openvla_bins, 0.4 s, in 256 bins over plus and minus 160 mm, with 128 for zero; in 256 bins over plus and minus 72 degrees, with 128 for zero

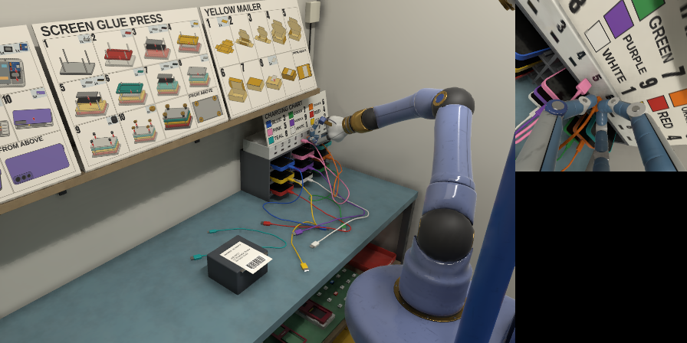R 197 -129 1528, -69 16 71, 41 -72 56, 6, tips 0 -15 146, 2 2 140, -12 8 146. Base. Camera 759, 0 -89 -45

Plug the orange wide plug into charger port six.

138 131 120 128 128 127 15 128 123 130 131 128 129 123 135 131 128 128 128
